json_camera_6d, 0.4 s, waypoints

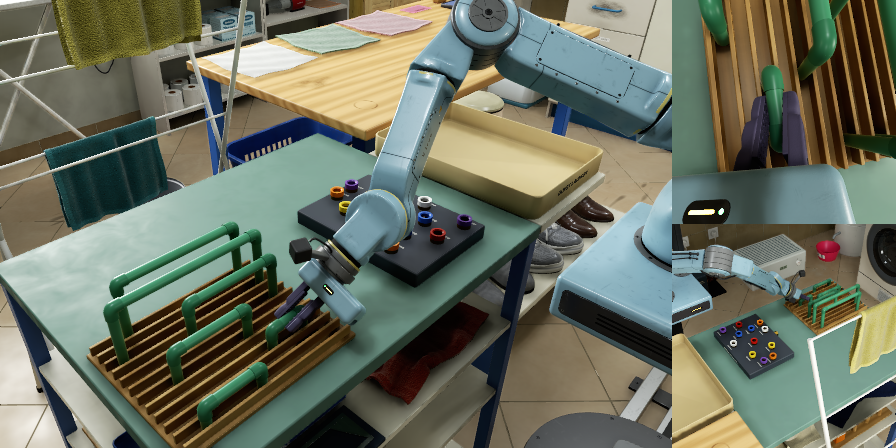R -71 129 829, -70 71 -1, -67 -66 34, 13. Camera 612, 0 -84 -54
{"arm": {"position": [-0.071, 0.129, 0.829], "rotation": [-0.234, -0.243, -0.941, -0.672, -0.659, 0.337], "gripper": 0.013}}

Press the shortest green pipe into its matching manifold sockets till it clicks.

{"arm": {"position": [-0.067, 0.106, 0.820], "rotation": [-0.228, -0.246, -0.942, -0.678, -0.654, 0.335], "gripper": 0.000}}
